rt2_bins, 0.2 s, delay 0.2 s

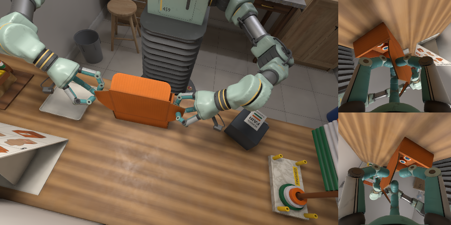R 613 -162 149, 1 72 -69, -100 2 0, 25, tips 0 -21 131, 17 10 131, -18 10 131. L 599 112 139, 5 -72 -70, 100 7 0, 1, tips 0 10 133, 5 -5 132, -6 -5 132. Base. Camera 889 95 633, -50 -1 -87, -21 97 11

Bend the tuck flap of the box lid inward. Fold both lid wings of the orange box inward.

0 128 129 128 128 128 128 224 128 129 129 127 128 129 129 127 129 128 128 128 128 128 128 255 128 128 128 128 128 128 128 128 128 128 128 128
